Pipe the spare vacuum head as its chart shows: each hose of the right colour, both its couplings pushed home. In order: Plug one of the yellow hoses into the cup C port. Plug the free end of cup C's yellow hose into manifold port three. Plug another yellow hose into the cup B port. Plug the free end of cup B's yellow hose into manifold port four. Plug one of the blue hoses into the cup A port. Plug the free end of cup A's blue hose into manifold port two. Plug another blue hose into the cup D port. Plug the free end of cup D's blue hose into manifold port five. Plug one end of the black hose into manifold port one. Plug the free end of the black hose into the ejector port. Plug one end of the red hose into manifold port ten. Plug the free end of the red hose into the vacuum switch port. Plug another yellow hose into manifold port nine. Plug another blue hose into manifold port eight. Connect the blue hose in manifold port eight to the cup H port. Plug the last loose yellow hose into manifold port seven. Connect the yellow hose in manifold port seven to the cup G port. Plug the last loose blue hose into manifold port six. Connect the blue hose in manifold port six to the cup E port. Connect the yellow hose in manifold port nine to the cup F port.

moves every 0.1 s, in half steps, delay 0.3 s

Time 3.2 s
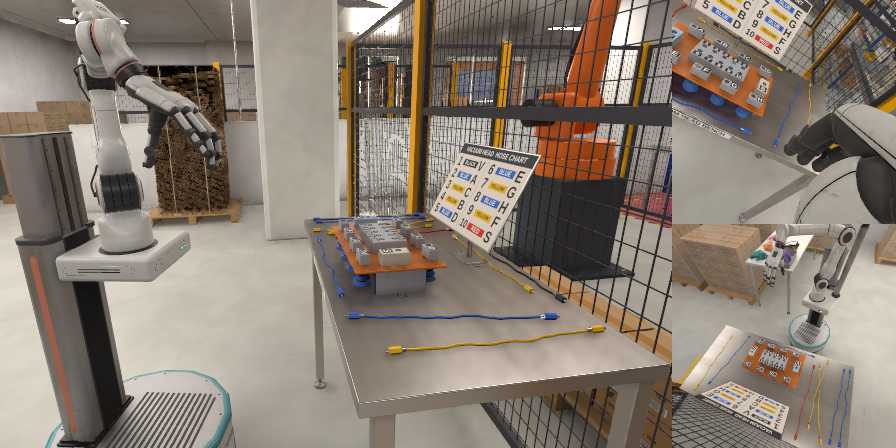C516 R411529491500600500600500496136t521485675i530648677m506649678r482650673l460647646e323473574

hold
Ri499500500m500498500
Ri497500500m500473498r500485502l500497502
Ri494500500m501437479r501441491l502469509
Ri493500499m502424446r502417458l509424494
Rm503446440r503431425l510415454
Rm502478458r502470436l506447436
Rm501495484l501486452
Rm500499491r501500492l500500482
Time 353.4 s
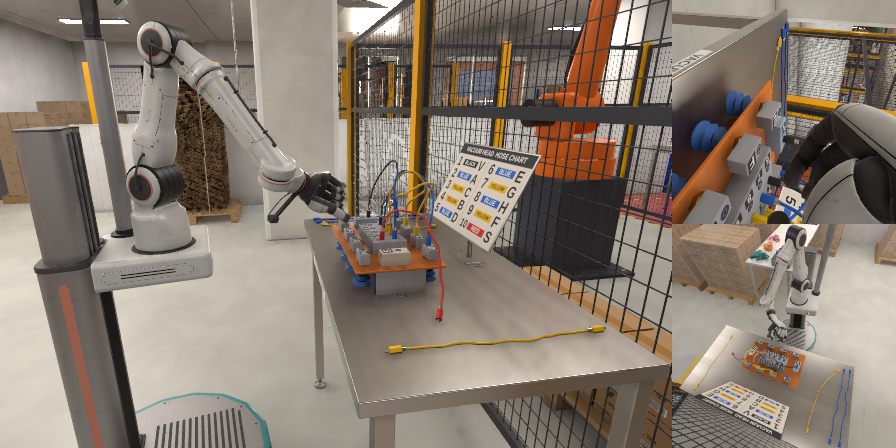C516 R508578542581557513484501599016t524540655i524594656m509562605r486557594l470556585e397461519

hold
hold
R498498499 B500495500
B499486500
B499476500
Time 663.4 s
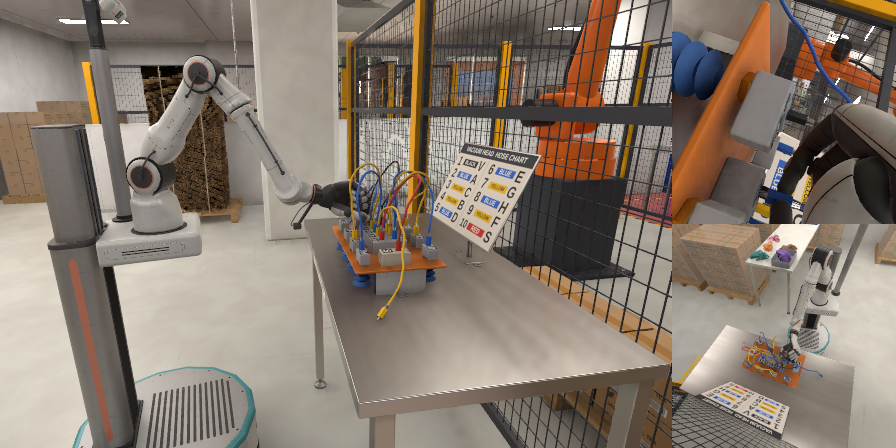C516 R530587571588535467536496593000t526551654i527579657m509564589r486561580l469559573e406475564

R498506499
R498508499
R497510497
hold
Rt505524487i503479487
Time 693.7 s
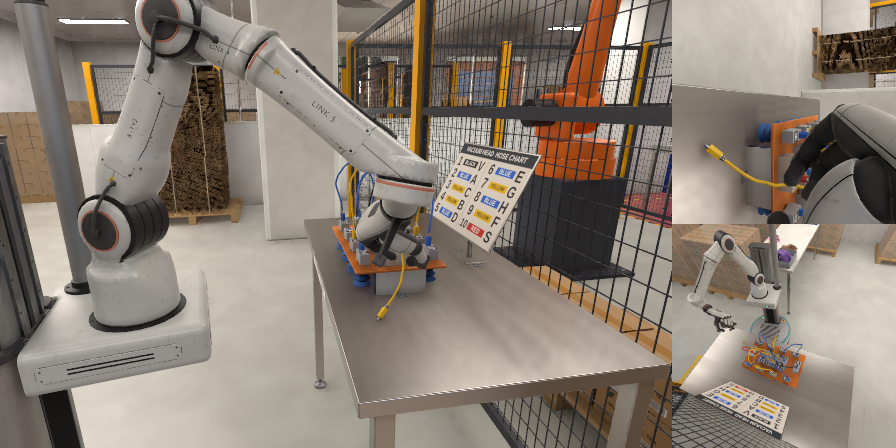C516 R537577452545576547425504566017t524540655i524594656m509562605r486557594l469556585e451472420

R514498529480454511500
R510498522483464508500
R506498516488476505500
R502498509494488500500
hold
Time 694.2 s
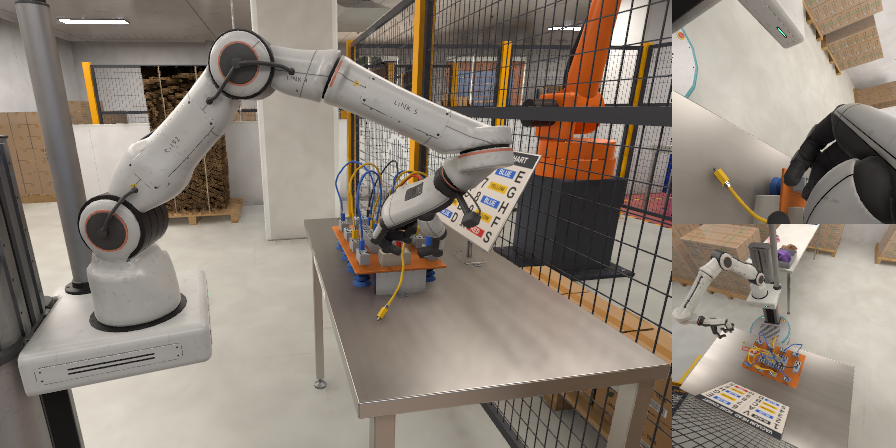C516 R541577459510589545402500522017t524540655i524594656m509562605r486557594l469556585e470487428

hold
hold
R489510501501510502500
R478524504501520502500
R465540506503530503500
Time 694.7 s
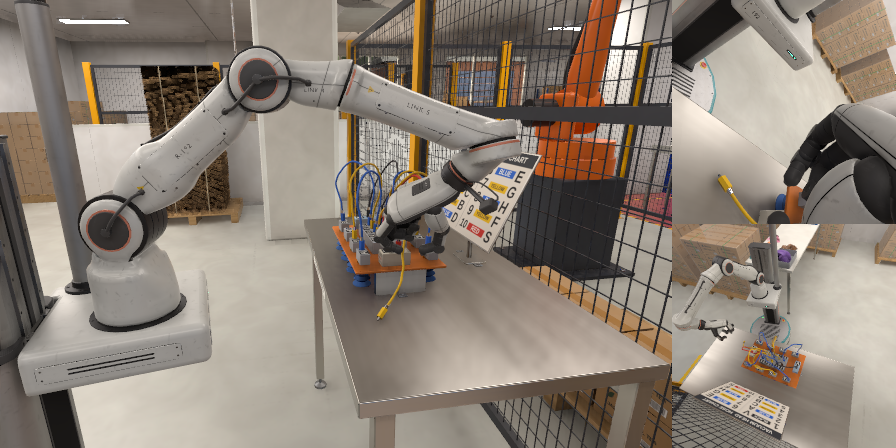C516 R541577461506591541401500514017t524540655i524594656m509562605r486557594l469556585e471488430

R455552510503540503500
R451564511501550502500
R453564511500554500500
R463562514501552498500
R473554513499546496500
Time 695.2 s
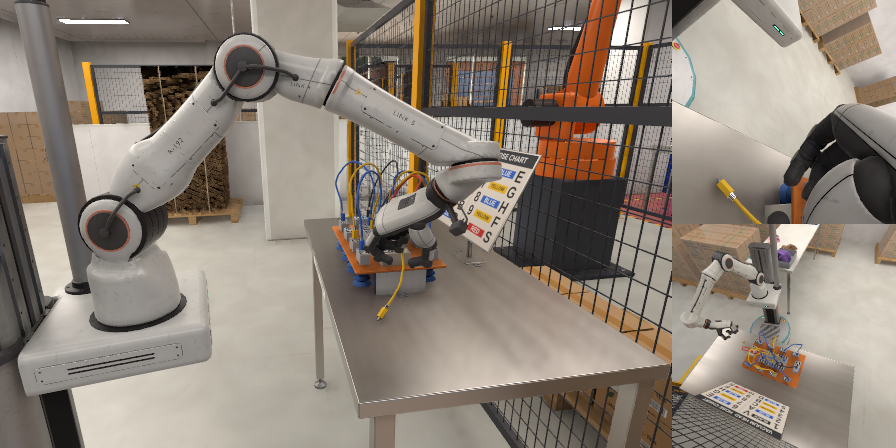C516 R535586462513591541407497536017t524540655i524594656m509562605r486557594l469556585e466483428

R487540509499536496500
R496524507499524496500
R499512504501512496500
R498502501501504498500
hold
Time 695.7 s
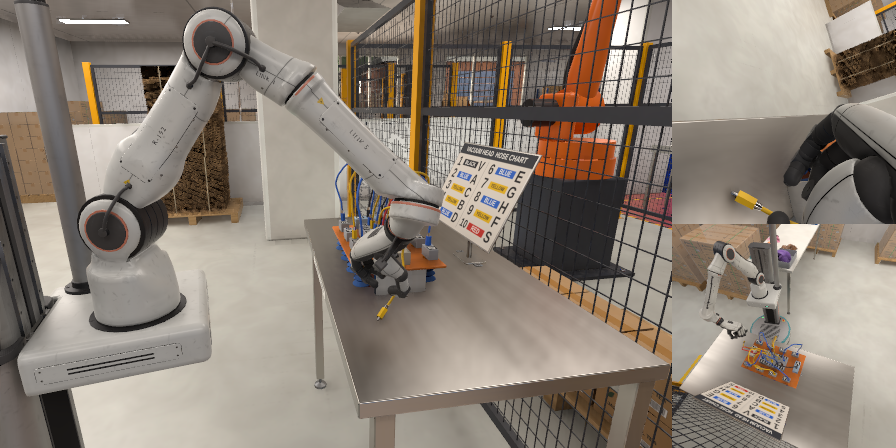C516 R528603465531590529433499574017t524540655i524594656m509562605r486557594l469556585e456475427

hold
R500514506494494505500
R500530513488490511500
R501544519488490513500
R501546517490492512500
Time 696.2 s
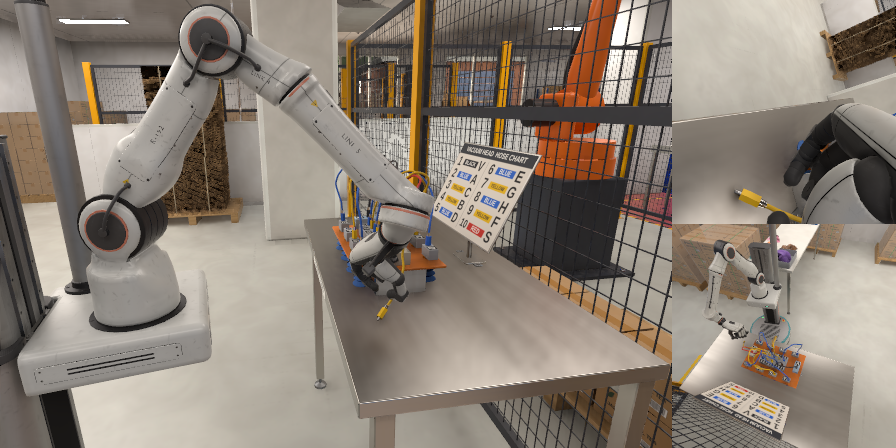C516 R528604466533590528435500576017t524540655i524594656m509562605r486557594l469556585e457475427

R502542515494494507500
R503534511497498503500
R502526507
R501522504
R501510502501500498500
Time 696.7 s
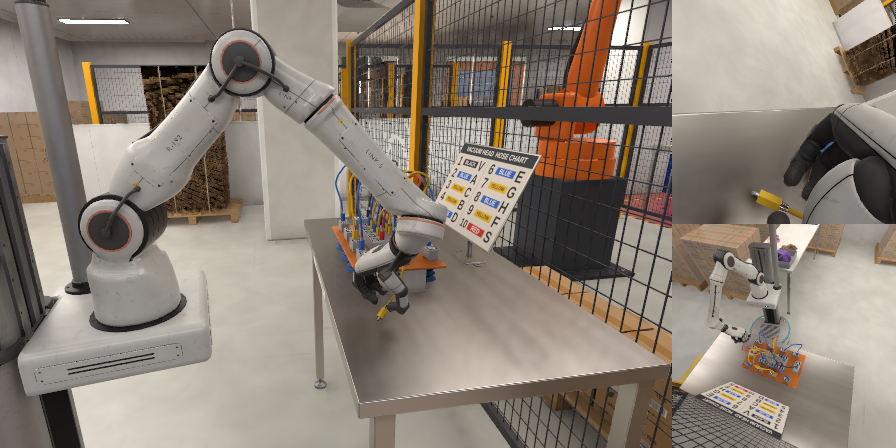C516 R528616470521595522429500570017t524540655i524594656m509562605r486557594l469556585e467484431

hold
hold
hold
Rt500502500i500498501
Rt500505500i500495501
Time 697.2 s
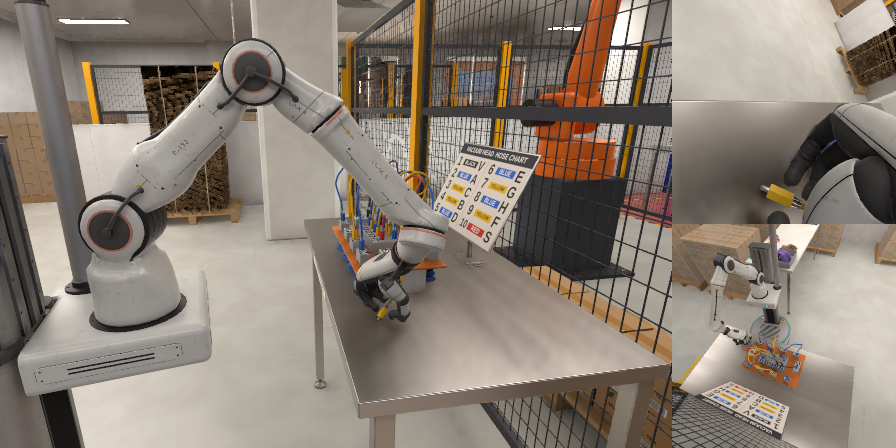C516 R529620471521595522429500570017t524540655i524594656m509562605r486557594l469556585e469485432

hold
Ri501494500
Ri501494499
Rt500502499i501494499
Rt500503500i501494500
Rt500503500i500495500
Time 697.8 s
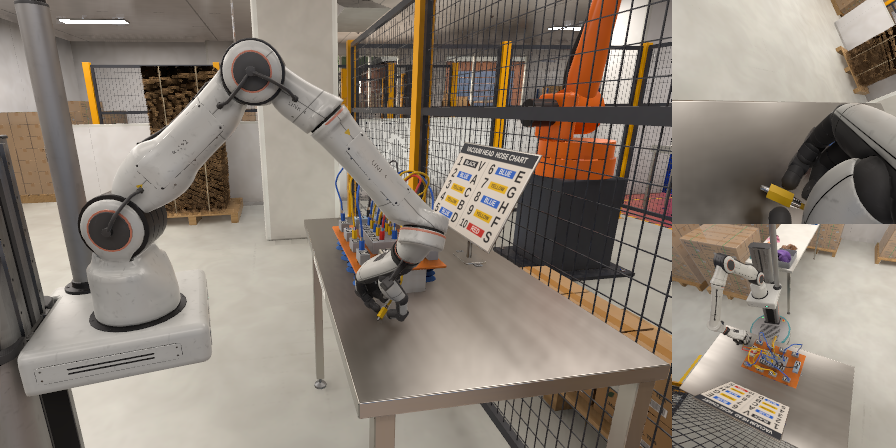C516 R529620471521595522429500570008t524545655i525587657m509562605r486557594l469556585e468485432

Rt500504500i500495500
Rt500500499i500499499
Rt501502498i501497497m500500498r500500497l501500498
Rt501505497i501495496m500500495r500500496l501501496
Rr500500496
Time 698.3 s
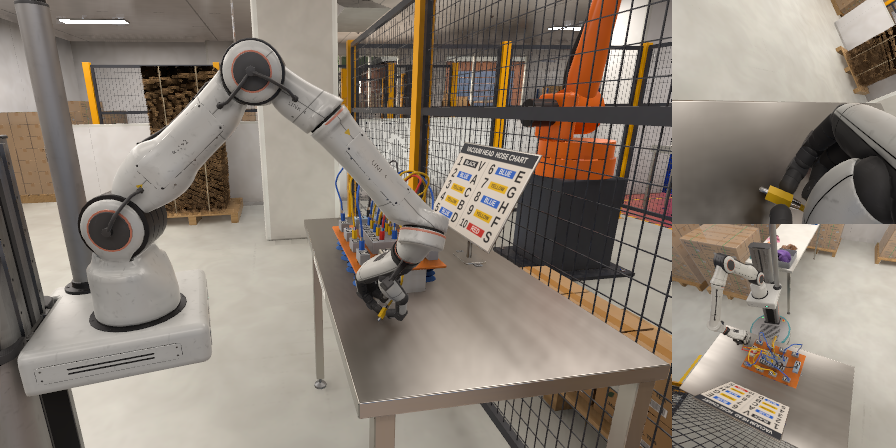C516 R529620471521595522429500570003t524547655i525582658m509562605r486557594l469556585e468485432

Rt501506498i501495498m500500495r500500496l501501496
Rm500500496r500500496l501501497
Rm500500496r500501496l500501497
Rt500505498m500500496r500501496l500500497
Rt500507497i501492497m500500496r500501496l500501497
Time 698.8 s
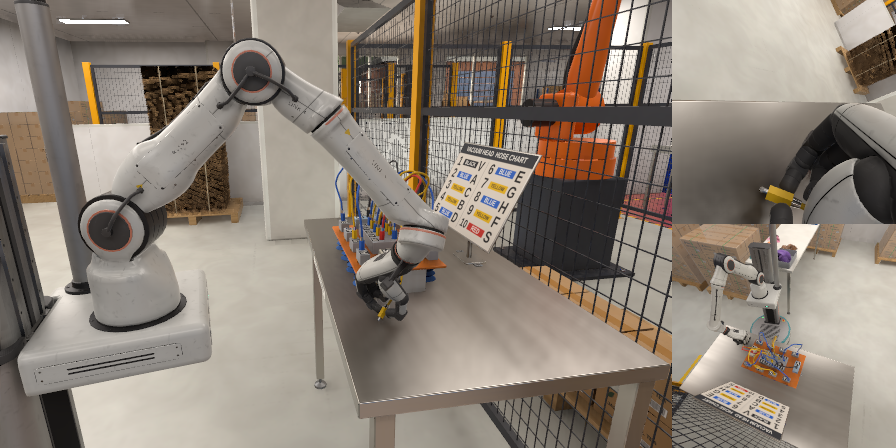C516 R529620471521595522429500570002t525548654i526581656m509562598r486557588l470557579e468485432

R496492499t501514494i502486493m500501496l500501497
R497486497t503522490i504479488r499502498
R497482497t503522489m500501498r499502498l500500498
R496482499t503523489i504479488m500501498r500502498l500500498
R496474501501502498500r500502498
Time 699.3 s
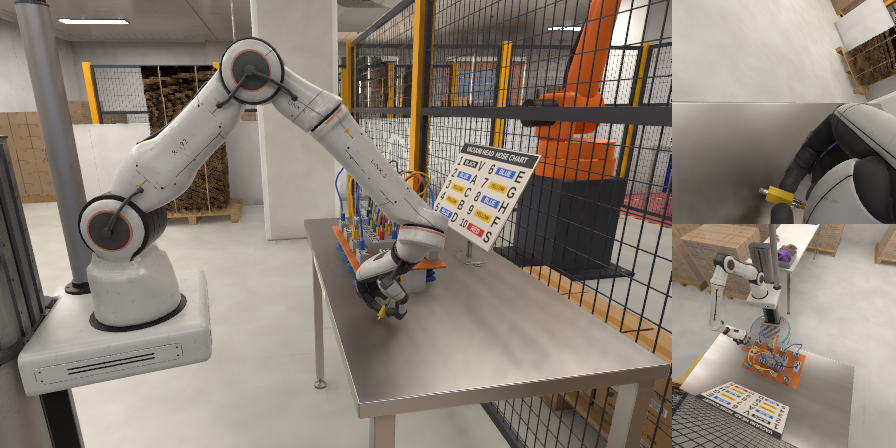C516 R529619471521595522429500570001t524549654i526579656m509563592r486559582l469559574e468485432

R493462502504504495500r500501498
R485440510509510492500
R475420522514514489500
R464404539516514488500
R459400555518514489500
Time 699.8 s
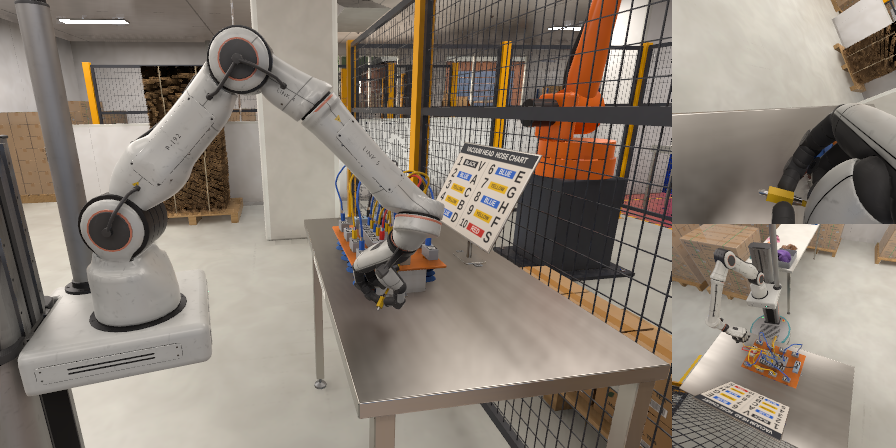C516 R527609472526594523432500573001t523550653i527580656m509564590r486561580l469559572e460478431

R456400564518512489500
R453404568520512489500
R452406573522512490500t505521490i503478487m500500499l500501500
R452408578522510490500
R452412580524508490500
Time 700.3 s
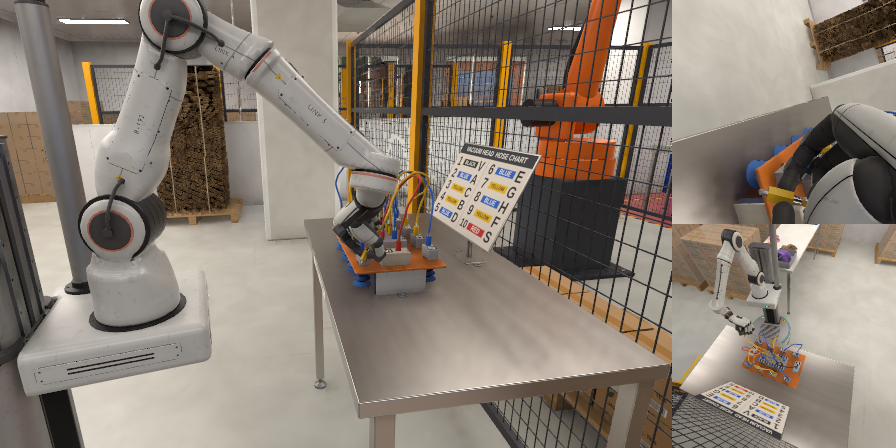C516 R519585485539587531442497581000t523550653i527580656m509564590r486561580l469559572e439466431

R454416580526510489500
R455420585526510489500
R455420591526510489500
R459428598527510487500
R466440603527512487500t503518493i505477485
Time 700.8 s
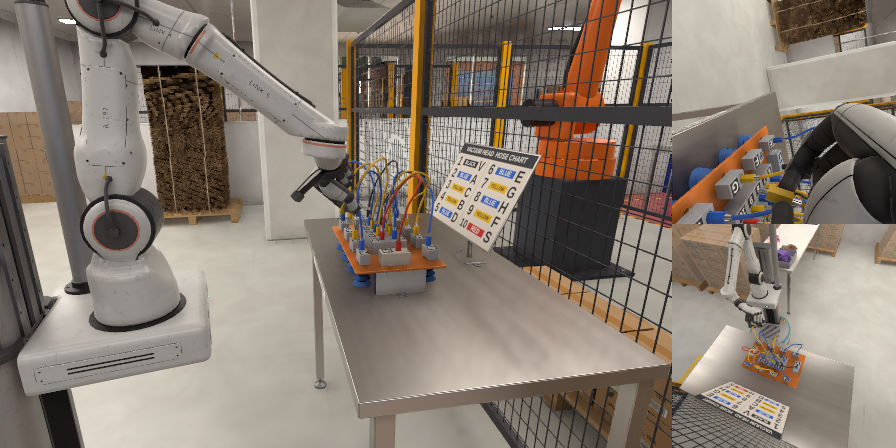C516 R506559509553573543452485586000t525550653i526580657m509564589r486561580l468560572e408459429

R477458608522514488500
R487476611518514487500
R493498602512514487500t501517494i505476483
R498514585505514489500
R503528570499514489500
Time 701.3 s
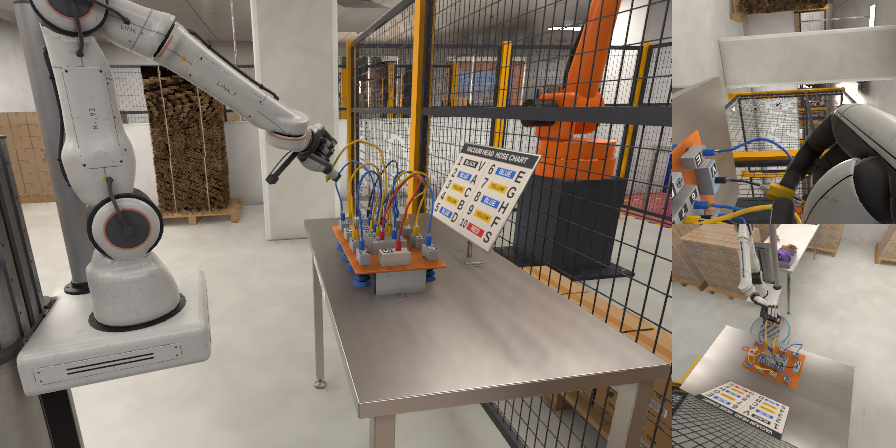C516 R499545535566559547460474588000t526553651i525581658m509564589r486561580l468560572e400459425

R504542557493514490500
R507552548489514488500
R511558541484514489500t502516495
R516560532482514489500
R519560526482512489500i505475482
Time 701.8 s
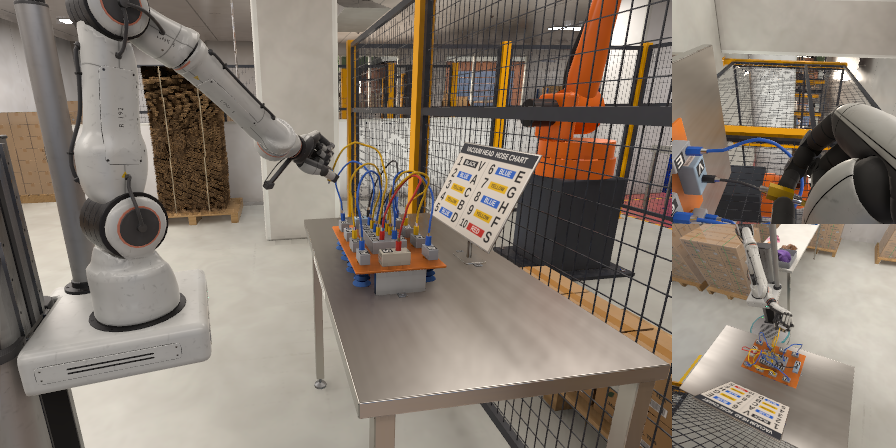C516 R500551555577554534472480594000t526553651i527581658m509564589r486561580l468560572e410459434

R517552520484510491500
R513538512487508494500
R507522506491504495500
hold
hold
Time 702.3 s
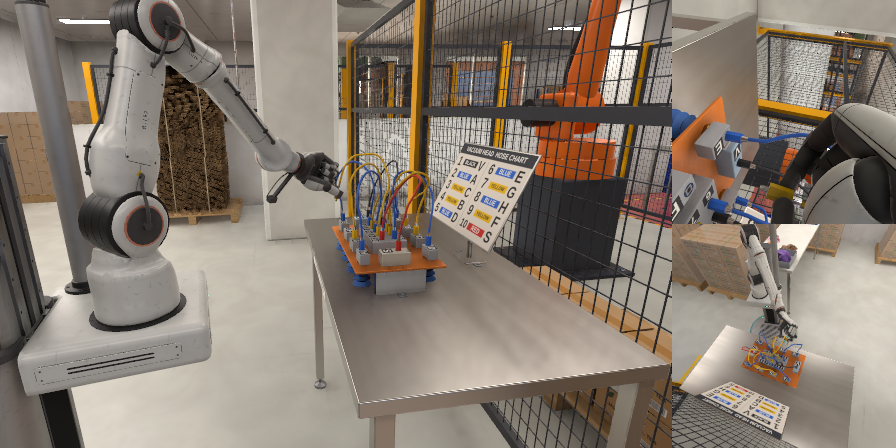C516 R506567561585551515484498599000t526553651i526581658m509564589r486561580l468560572e419463452

hold
Rt501515495i506475481
hold
R501498498
R503498497
hold
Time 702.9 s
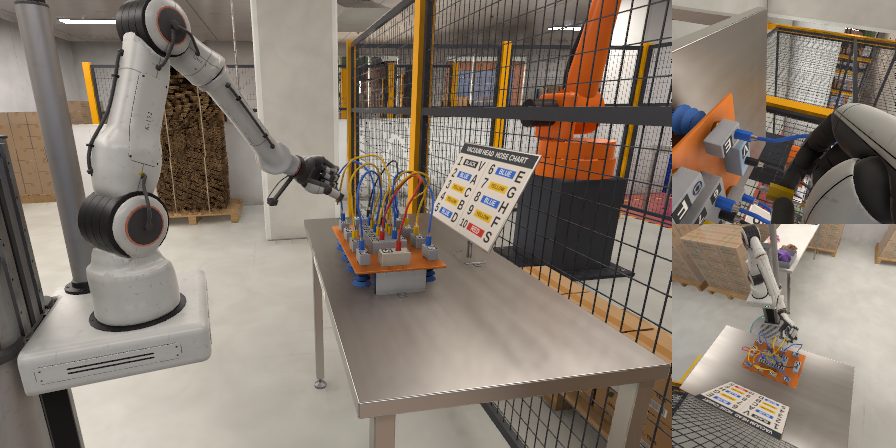C516 R506568562585550514484500599000t526553651i526581658m509564589r486561580l468560572e420464453

hold
R501500498501500498500t501515497
R509508498502500492500
R520522497502500486500
R528540496503500482500
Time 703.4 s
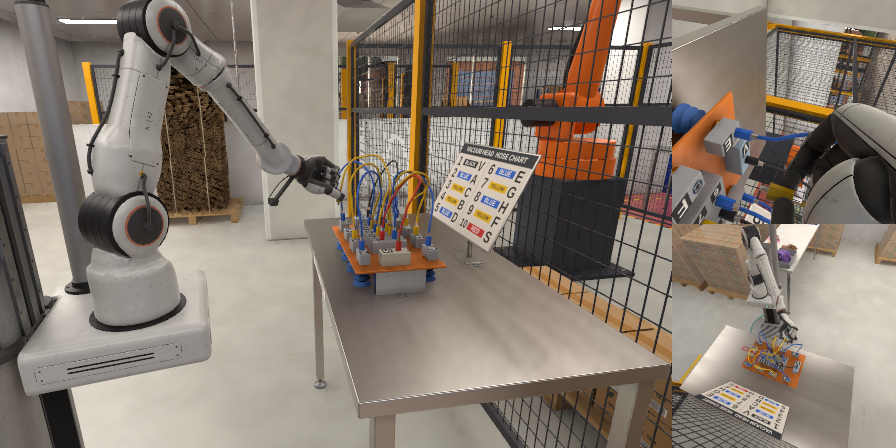C516 R506568562586550514484500599000t526553651i526580658m509564589r486561580l468560572e420464453

R530552496503502482500
R521550498501502488500
R509536498
R501518496t501517494i506475480
R499504498
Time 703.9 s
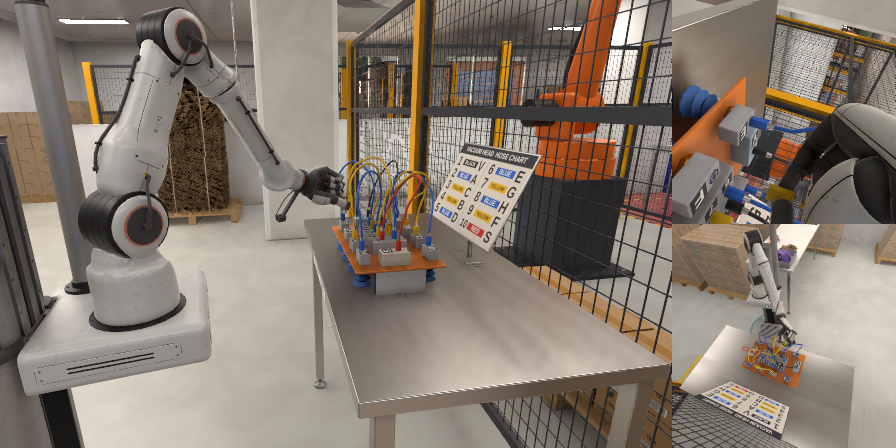C516 R513577561591539514485500599000t525552653i526580658m509564589r486561580l468560572e427469463

R499498498
hold
hold
hold
hold
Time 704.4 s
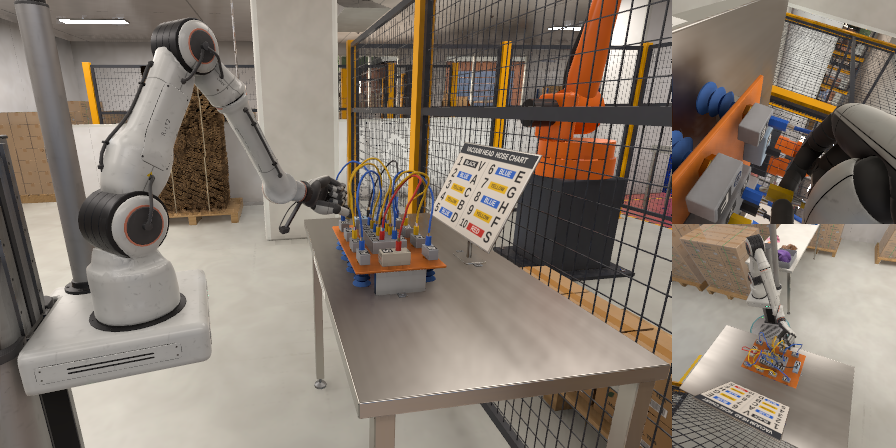C516 R514581561592537514485501599000t525551653i526580657m509564589r486561580l468560572e428471465

R500508500t501516495
R499518502
R500522500
R499518498
R499512498
R499508498
R499506498
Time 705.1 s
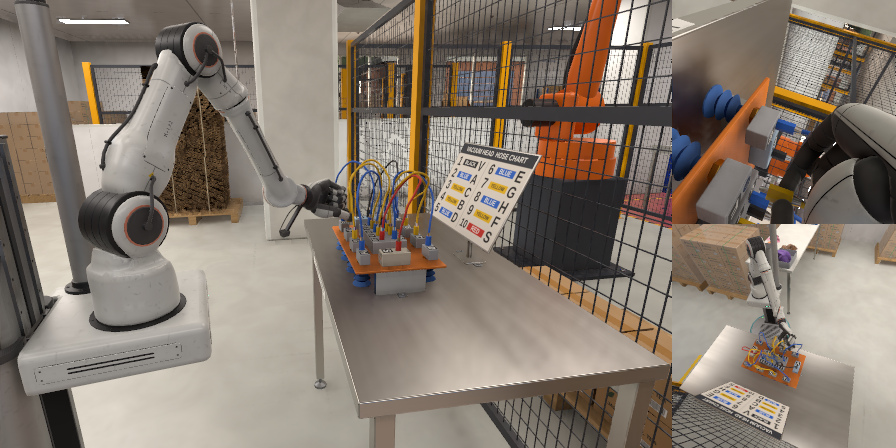C516 R514584562592538514485501599000t525551653i526580657m509564589r486561580l468560572e430472468

R499504498
R495502494
R494500492
R495502494
R501506498
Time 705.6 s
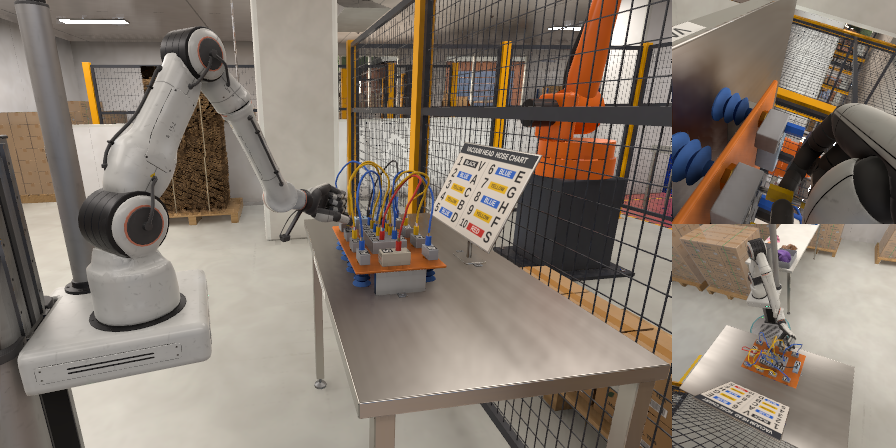C516 R514587562592537514485501599000t525551653i526580657m509564589r486561580l468560572e431474470

R501508496
R499508496
hold
hold
R500506494
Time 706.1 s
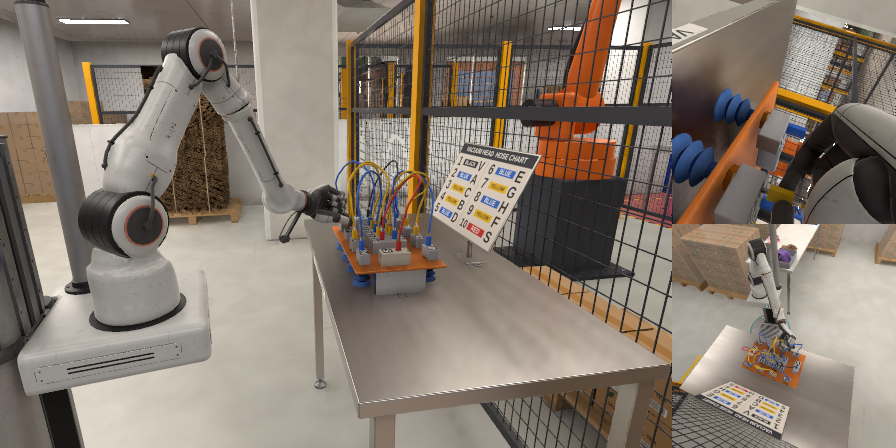C516 R513588562592537514485500599000t524551653i526580657m509564589r486561580l468560572e431474470

hold
hold
R498506491
R499506489
R500510487
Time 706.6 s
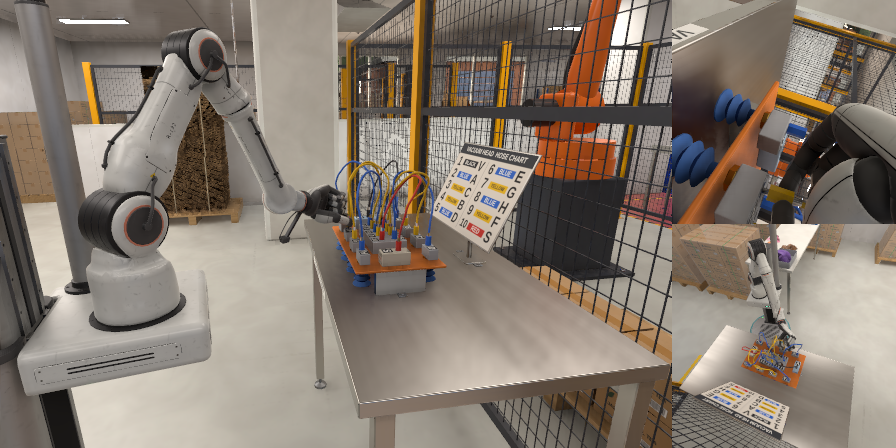C516 R513588562592537514485500599000t524551653i526580657m509564589r486561580l468560572e431474470

R498514487
R499518489
R502522492
R501522490
R495524488
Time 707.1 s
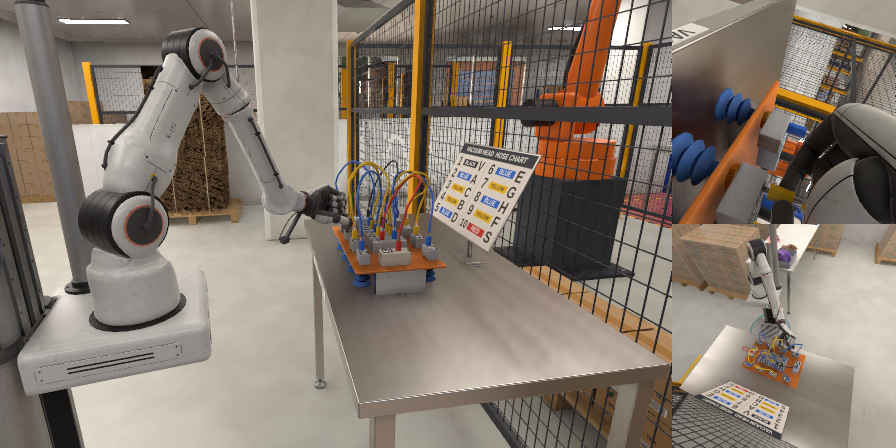C516 R513588561592537514485500599000t525551653i526580656m509564589r486561580l468560572e432474470

R497522489t504520490i505478487
R500516492
hold
hold
R502502494
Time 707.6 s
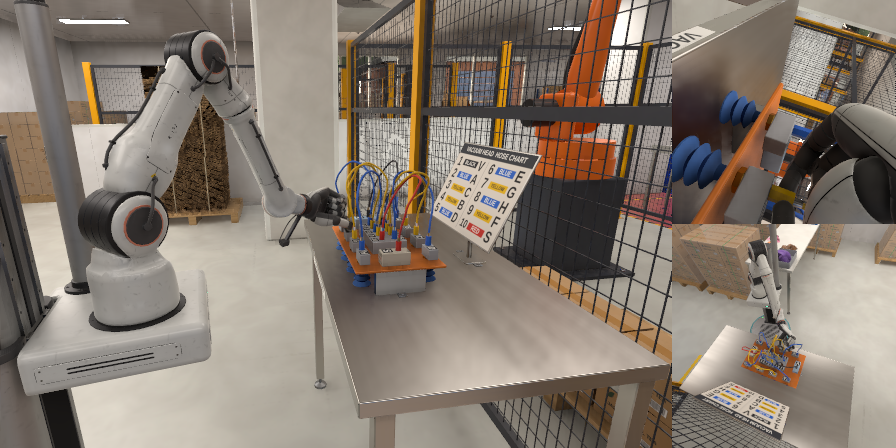C516 R513590561592537514485500599000t523551653i526580656m509564589r486561580l468560572e432475471

R501492496
R501492498
hold
R499494498
hold
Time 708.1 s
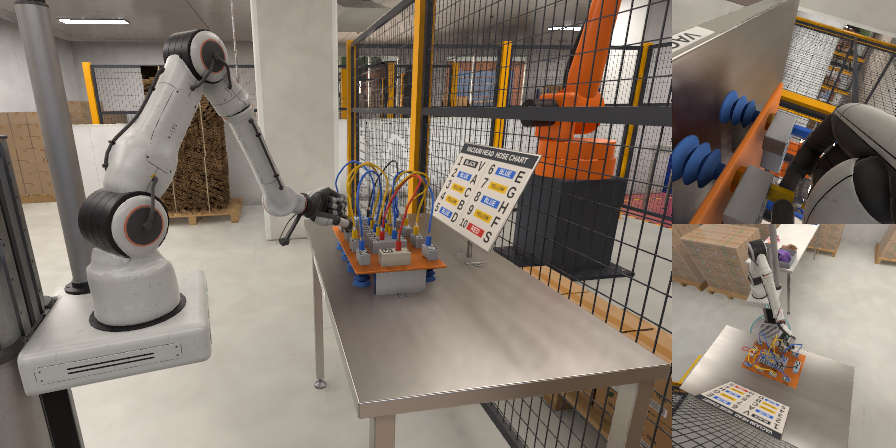C516 R513590561591538514485500599000t525552653i526580657m509564589r486561580l468560572e432474470

Rt501515493i504482489
R499496498t500505498i501493497
R499498498t500499500i500501500
Rt500499500
Rt500499500i500501499
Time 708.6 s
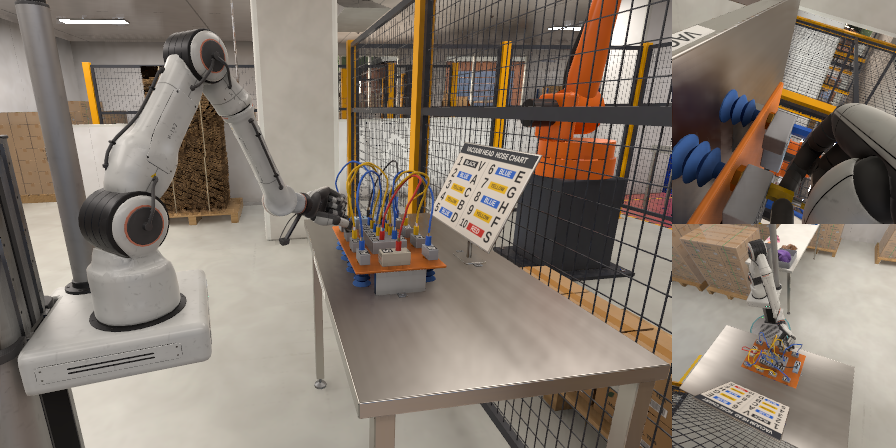C516 R513589561592537514485501599000t525552653i526580657m509564589r486561580l468560572e432474470

Rt500498500i500502499
Rt499494500i499507499m500499503r500499502l500499502
R487498496t499487503i499513499m500499508r500500505l500500504
R471496494t499490502i499509500m500497510r500498505l501498505
R461488491t500496501m499499510r500497509l502497508
R455476489501504502500t500501499m499500508l501498505
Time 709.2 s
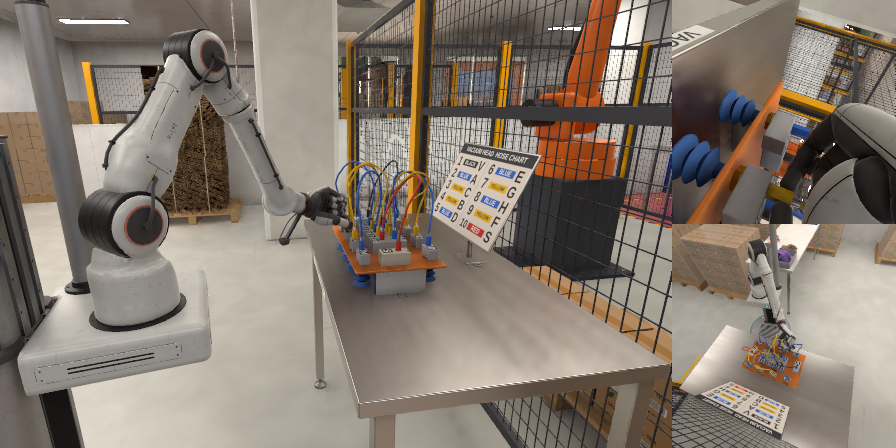C516 R513589561592537514485501599008t525546653i525587657m509563591r486560581l468559573e431474470

R450460485502514509500i500499500r500499507l500500504
R444444477502524515500t500501500m500500503r500500503l500500502
R441434468503528520500r500500502l501499503
R441434458502530521500r500500501l501499502
R448434449502528523500
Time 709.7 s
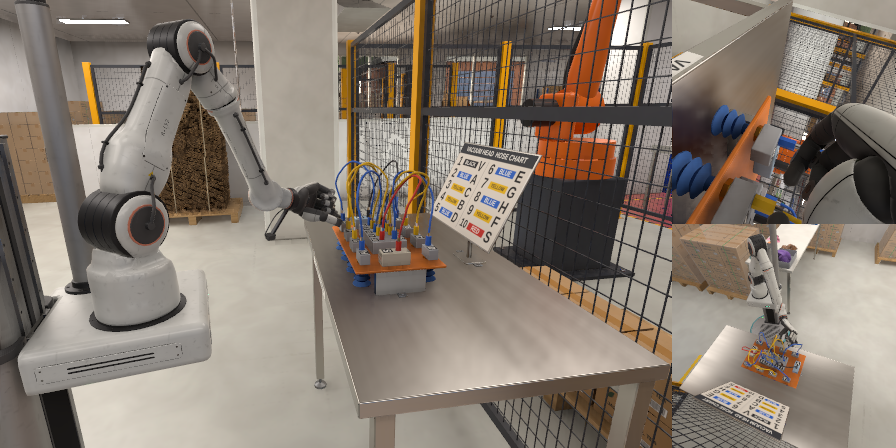C516 R502583558591541508491499600017t524539654i524594657m509562604r486557592l469557582e421467463

R452434444503526524500
R457432442503526526500
R458432438503526526500
R458436436503522526500
R463442439501520525500
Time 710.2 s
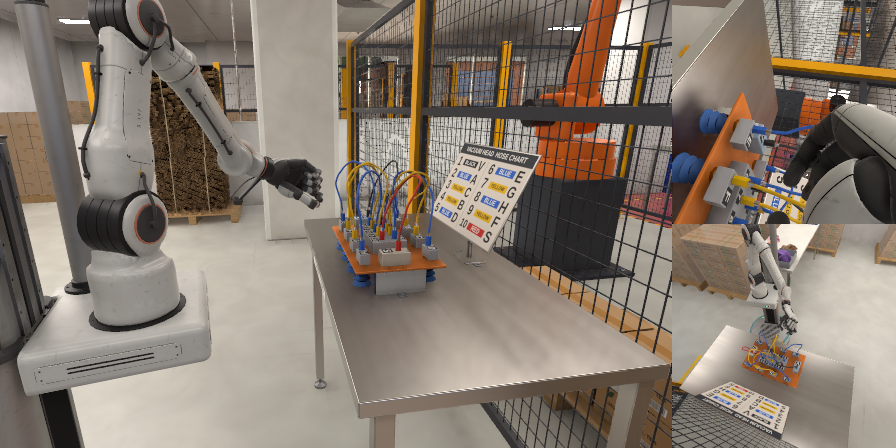C516 R487566545580559489516496599016t524540655i524593657m509561605r486557594l470556584e409460439

R473450449502516523500
R481466463501512517500
R490480478499508510500
hold
R501498498
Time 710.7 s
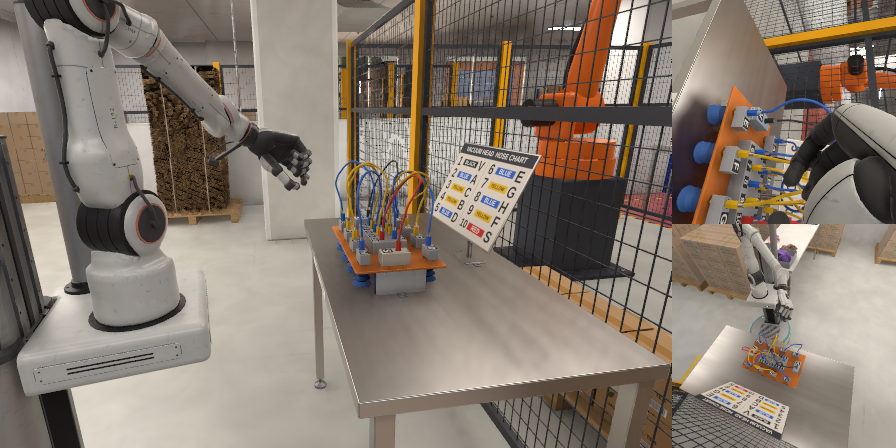C516 R476552529563575480533498594016t524540655i524593657m509561605r486557594l470556584e402460418

hold
hold
hold
R503500497
hold
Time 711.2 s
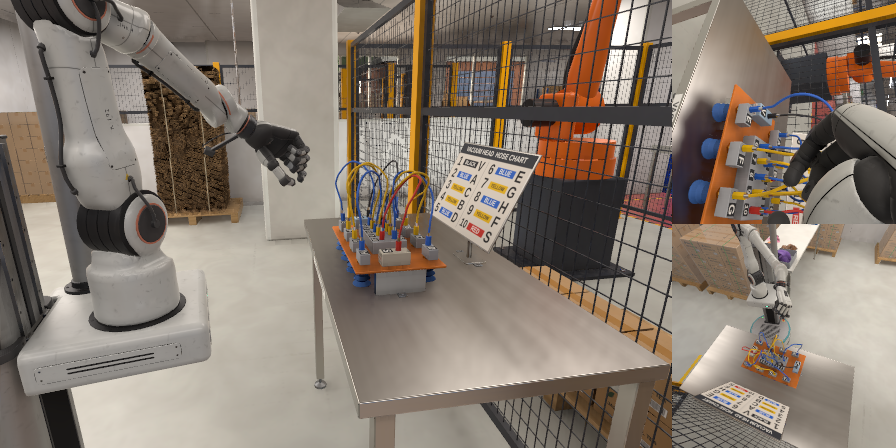C516 R475551528560577478535500594016t524540655i524593657m509561605r486557594l470556584e402460417

hold
hold
hold
hold
hold
hold
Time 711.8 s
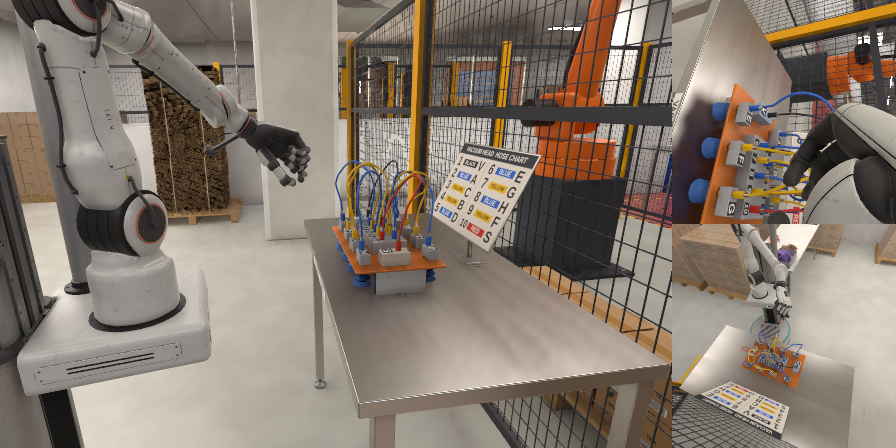C516 R475551527560577477535500594016t524540655i524593657m509561605r486557594l470556584e402460417

hold
hold
hold
hold
hold
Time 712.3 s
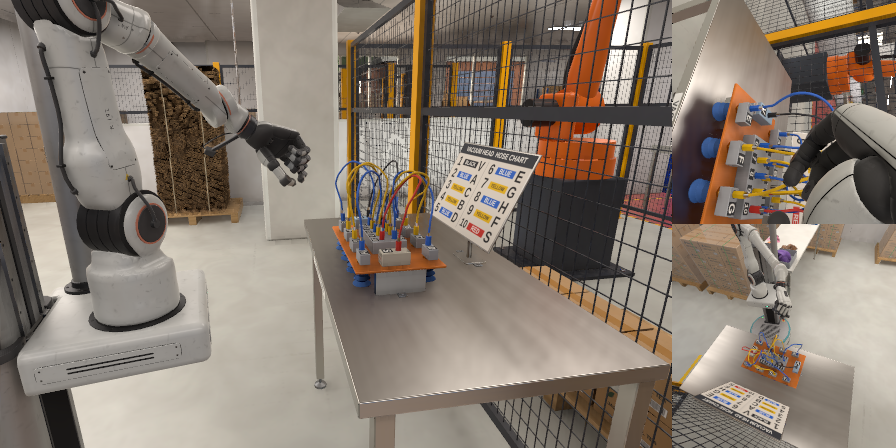C516 R475551527560577477535500594016t524540655i524593657m509561605r486557594l470556584e402460417

done
